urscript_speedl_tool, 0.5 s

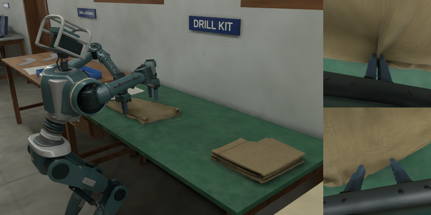R -76 651 1933, 4 100 2, -56 0 83, 58. L -242 699 1823, 6 100 5, 59 0 -80, 5. Base. Camera 1519, -1 35 94, 100 4 0

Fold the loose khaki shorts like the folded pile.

speedl(in_tool([0.012, -0.002, 0.064, 0.00, 0.00, 0.00]), a=5) # right
rq_move(119) # right
speedl(in_tool([0.000, 0.000, 0.000, 0.00, 0.00, 0.00]), a=5) # left
rq_move(255) # left
set_base([0.000, 0.000, 0.000])
